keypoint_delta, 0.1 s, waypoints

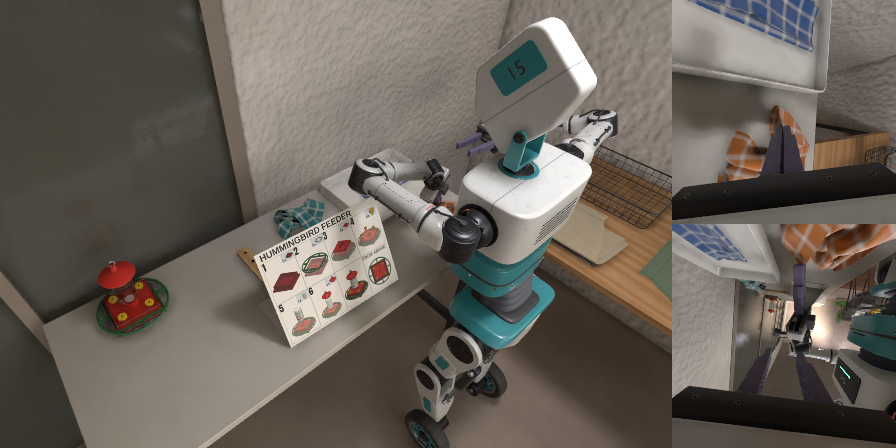R 461 870 1299, -84 0 -54, 54 0 -84, 45. L 380 1049 1234, 28 85 45, 52 -53 67, 2. Base. Camera 1120, 0 69 72, 100 0 0

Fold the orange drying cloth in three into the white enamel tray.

R499499500501503500501503500 L498461487498503496502498503 B500500500
